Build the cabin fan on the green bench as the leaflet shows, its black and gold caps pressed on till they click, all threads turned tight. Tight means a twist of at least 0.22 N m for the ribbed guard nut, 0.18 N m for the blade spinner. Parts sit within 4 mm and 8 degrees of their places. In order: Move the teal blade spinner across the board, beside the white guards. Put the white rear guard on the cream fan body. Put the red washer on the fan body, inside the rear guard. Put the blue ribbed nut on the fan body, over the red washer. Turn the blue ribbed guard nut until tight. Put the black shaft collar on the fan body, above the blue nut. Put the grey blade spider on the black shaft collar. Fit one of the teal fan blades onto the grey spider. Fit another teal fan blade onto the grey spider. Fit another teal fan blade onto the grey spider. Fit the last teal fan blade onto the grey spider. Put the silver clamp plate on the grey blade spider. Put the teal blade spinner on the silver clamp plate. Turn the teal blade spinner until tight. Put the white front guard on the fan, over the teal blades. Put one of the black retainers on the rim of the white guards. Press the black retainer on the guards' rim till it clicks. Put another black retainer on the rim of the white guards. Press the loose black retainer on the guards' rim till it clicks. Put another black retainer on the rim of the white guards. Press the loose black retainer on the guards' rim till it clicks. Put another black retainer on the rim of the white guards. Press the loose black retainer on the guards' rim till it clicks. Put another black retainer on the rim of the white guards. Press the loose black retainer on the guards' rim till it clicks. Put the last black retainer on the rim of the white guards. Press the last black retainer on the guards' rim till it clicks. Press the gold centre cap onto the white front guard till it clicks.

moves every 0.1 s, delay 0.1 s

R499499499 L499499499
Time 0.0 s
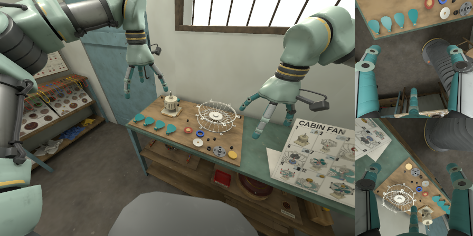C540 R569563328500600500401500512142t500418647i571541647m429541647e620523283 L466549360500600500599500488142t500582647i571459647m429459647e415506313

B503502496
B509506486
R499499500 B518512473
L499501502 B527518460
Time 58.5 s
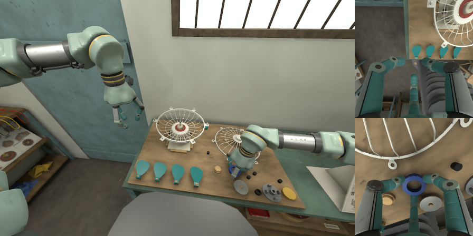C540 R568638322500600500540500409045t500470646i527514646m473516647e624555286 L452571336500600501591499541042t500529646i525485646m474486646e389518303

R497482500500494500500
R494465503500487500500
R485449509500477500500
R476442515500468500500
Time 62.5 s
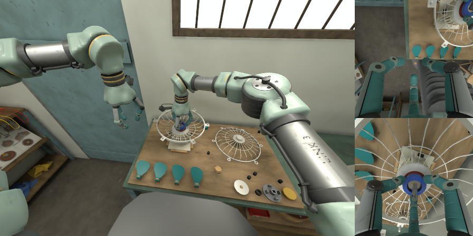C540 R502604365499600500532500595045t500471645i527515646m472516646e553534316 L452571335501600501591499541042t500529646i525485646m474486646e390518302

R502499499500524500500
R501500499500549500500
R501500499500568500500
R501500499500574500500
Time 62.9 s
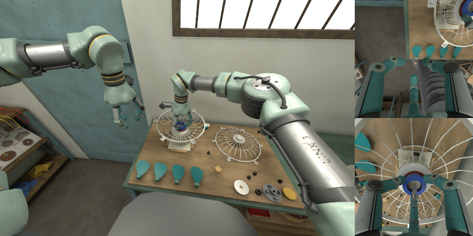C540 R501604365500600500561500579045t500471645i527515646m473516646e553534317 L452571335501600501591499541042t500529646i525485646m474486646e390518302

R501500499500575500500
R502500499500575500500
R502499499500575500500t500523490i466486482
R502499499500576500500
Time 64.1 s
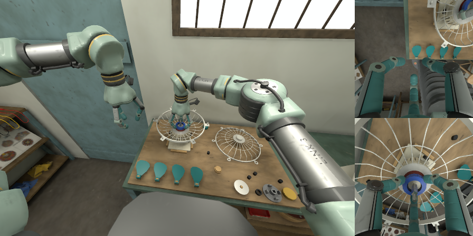C540 R502605366500600500472500404045t500471645i527515646m473516646e553538317 L452571335500600501591499541042t500529646i525485646m474486646e390518302

R501500497501575500500
R501500498500575500500
R501500498500575500500
R501499498500575500500
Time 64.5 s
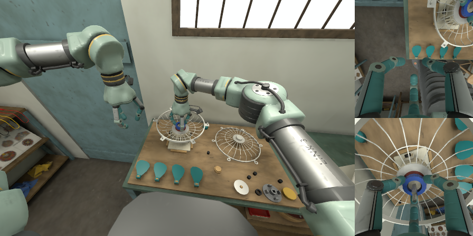C540 R502605366500600500408500461045t500471645i527515646m473516646e553540317 L452571335500600501591499541042t500529646i525485646m474486646e389518302

R500499498500575500500
R500499498500576500500
R500499498501576500500
R500499498501571500500
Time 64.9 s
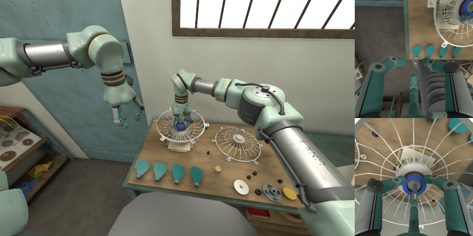C540 R502605365500600499407500536045t500471645i527515646m473516646e554541318 L452571335501600501591499541042t500529646i525485646m474486646e389518302

R501499499500551500500
R501499499500527500500
hold
hold
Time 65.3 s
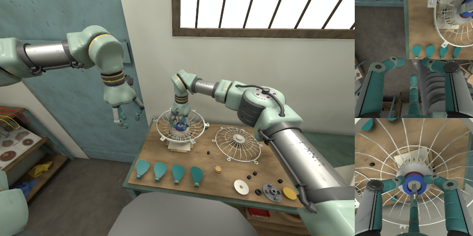C540 R502605365500600499440500580045t500471645i527515646m473516646e554543318 L452571335501600501591499541042t500529646i525485646m474486646e390518302

Rt500522491i465488482
hold
Rt500511496i481493493m518490493
Rt500500499i500499500m501500500
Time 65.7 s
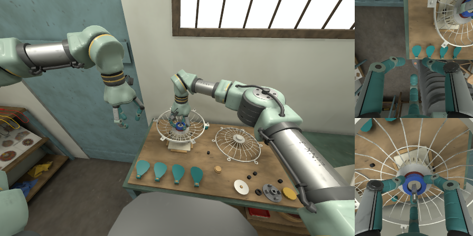C540 R502605365500600500441500580045t500471646i527515646m472516646e554543318 L452571335501600501591499541042t500529646i525485646m474486646e390518302

R501499499500486500500t500499500i501500500m499501500
R501498499500463500500t500498500i502501500m498502500
R501498499500441500500t500497500i502502500m498502500
R501497499501429500500t500495500i504503500m496503500
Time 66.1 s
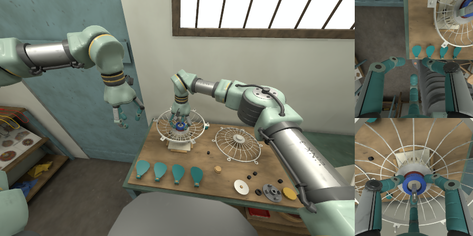C540 R502605365500600499417500556051t500468646i529516646m470518646e554542318 L452571335500600501591499541042t500529646i525485646m474486646e390518302

R501498499501426500500t500495500m497502500e497499500
R501498498500425500500t500496501
R501499498500424500500m499500500
R501498498500424500500
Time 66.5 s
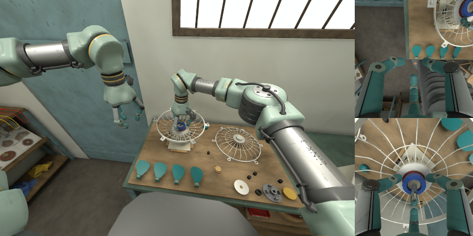C540 R502605366500600500404500472060t500462646i533519646m467519647e554540317 L452571335500600501591499541042t500529646i525485646m474486646e390518302

R500498498500424500500t500499500i501500500
R501498499500424500500
R501499498500424500500
R501499498500424500500
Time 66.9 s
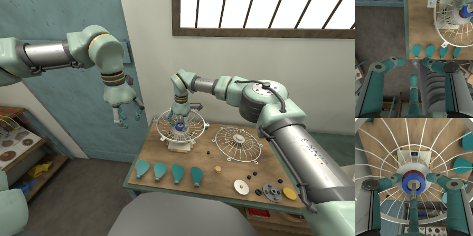C540 R502604365500600500462500407061t500461647i533519646m467519647e553538317 L452571335501600501591499541042t500529646i525485646m474486646e390518302

R501499498500424500500
R501498499500424500500
R501498499500425500500
R501498498500425500500
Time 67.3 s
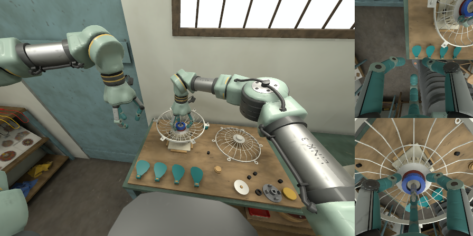C540 R502604366500600500548500412061t500461647i533519646m467519647e553536317 L452571335501600501591499541042t500529646i525485646m474486646e390518302

R501499498500424500500
R501499498500424500500
R501499498500424500500
R501499498500424500500
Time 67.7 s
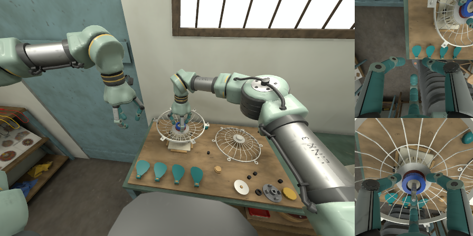C540 R502604365500600500598500482061t500461647i533519646m467519647e552535317 L452571335501600501591499541042t500529646i525485646m474486646e390518302

R501499498500424500500
R501498498500424500500
R501498499500424500500
R501499499499424500500
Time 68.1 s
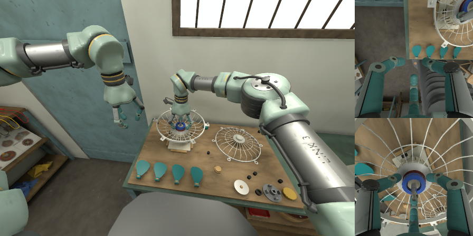C540 R502604365500600500575500566061t500461647i533519646m467519647e552534316 L452571335501600501591499541042t500529646i525485646m474486646e390518302

R501499499500424500500
R501499498500424500500
R501498498500438500500
R501498498500462500500
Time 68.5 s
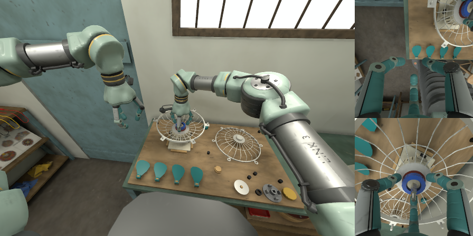C540 R502605365500600500499500600061t500461647i533519646m467519647e552533316 L452571335501600501591499541042t500529646i525485646m474486646e390518302

R501498498500483500500
hold
hold
hold
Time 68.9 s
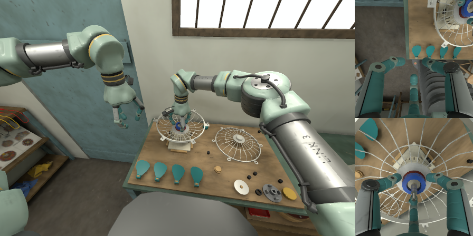C540 R502604365500600500484500599061t500461647i533519646m467519647e552533316 L452571335501600501591499541042t500529646i525485646m474486646e390518302

hold
hold
R502499498
R502499497
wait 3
R500498499t500504500i497498500m504498500
R500498500t500512500i490495500m510494500
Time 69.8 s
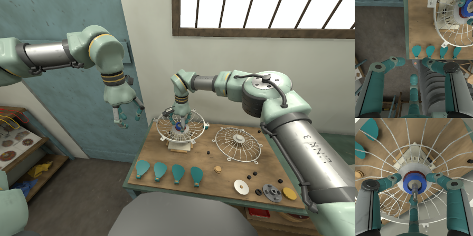C540 R502604365500600500484500599061t500461647i533519646m467519647e552533316 L452571335501600501591499541042t500529646i525485646m474486646e390518302

R500498500500501500500t500512500i490495500m510494500
R500499499500505500500t500510500i490495500m509495500
R501499499500525500500t500508496i489494495m511494495
R501500499500549500500t500518491i477487488m524486487
